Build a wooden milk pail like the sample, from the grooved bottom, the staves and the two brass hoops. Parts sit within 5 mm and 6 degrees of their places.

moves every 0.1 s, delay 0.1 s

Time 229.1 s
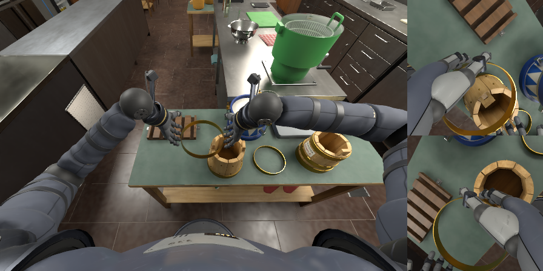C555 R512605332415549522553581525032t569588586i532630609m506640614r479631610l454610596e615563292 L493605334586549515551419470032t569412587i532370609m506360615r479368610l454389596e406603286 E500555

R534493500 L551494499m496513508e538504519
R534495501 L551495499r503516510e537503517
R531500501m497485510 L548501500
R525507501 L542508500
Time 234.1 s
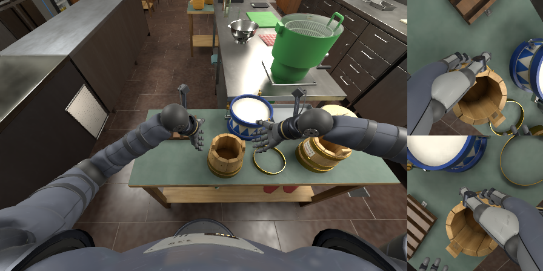C555 R539609333413544523549582529032t569588586i532630609m505639615r479632610l454610596e631559269 L510610334586549516552421468032t569412587i532370609m505361615r479369610l454389596e417603293 E500555

R453486511498497500500 L464492508499498516500
R450494512498497500500 L460502509499498516500
R458498509499498500500 L468506507499498514500
R473499505e482501523 L480505504499498510500
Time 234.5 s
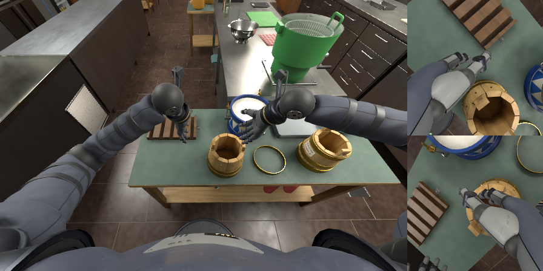C555 R520604336412545518548583528032t569588586i532630609m505640615r479631610l454610596e620561287 L495608337571568518570434471032t569412587i532370609m505361615r479368610l454389596e413596296 E500555

R489500502 L491502501499499506500
R498500500
R500501500500499500500 L501500500500500501500
R500500500
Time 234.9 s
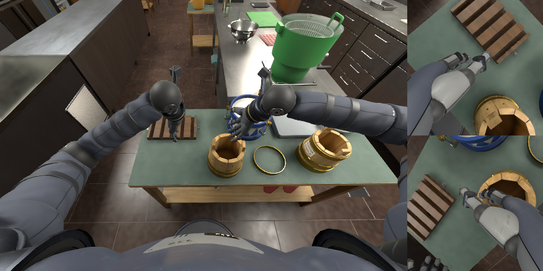C555 R514604338412545518548583528032t569588586i532630609m505640615r479631610l454610596e617561290 L490609338566573518575439473032t569412587i532370609m505361615r479368610l454389596e412595297 E500555

hold
hold
L500500499
hold
